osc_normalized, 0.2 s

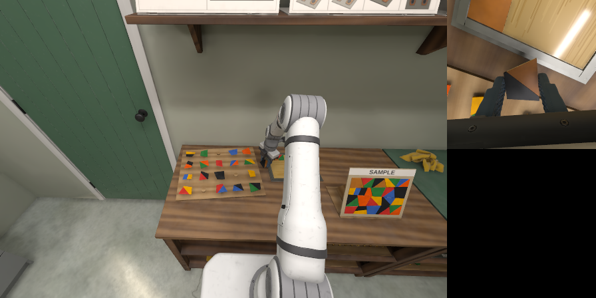R 664 -67 832, 5 1 -100, -85 -52 -4, 42. Base. Camera 6 153 1568, 72 2 -70, 3 -100 0

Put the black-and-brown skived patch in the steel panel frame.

[0.154, -0.312, 0.001, 0.021, -0.003, -0.241, 0.29, 0.000, 0.000, 0.000]
